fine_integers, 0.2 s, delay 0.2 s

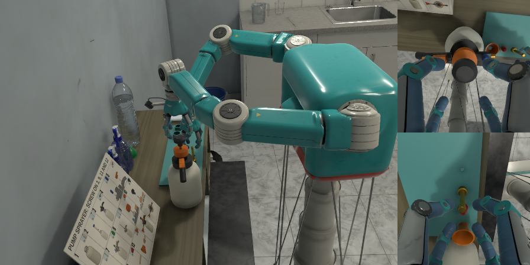R 466 -255 107, 0 1 -100, -63 77 1, 38, tips 0 -26 124, 25 0 123, 0 26 123, -25 0 123. L 500 -41 308, 0 0 -100, 71 -71 0, 70, tips 0 41 123, 41 0 123, 0 -42 123, -42 0 123. Base. Camera 431 1061 981, 0 -85 -53, -100 5 -8
46627,-25547,10676,-10525,29544,197,3831,0,-2595,12354,2526,0,12331,0,2576,12320,-2534,0,12332,50011,-4093,30796,-29034,-11996,-23,6971,0,4142,12271,4122,0,12318,0,-4169,12325,-4155,0,12307,0,0,0

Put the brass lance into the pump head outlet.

46692,-25655,10142,-10610,29473,154,3800,0,-2548,12366,2559,0,12341,0,2617,12345,-2567,0,12357,50101,-4106,30263,-29004,-12061,-14,7027,0,4166,12274,4189,0,12313,0,-4218,12341,-4190,0,12310,-4,-1,-2
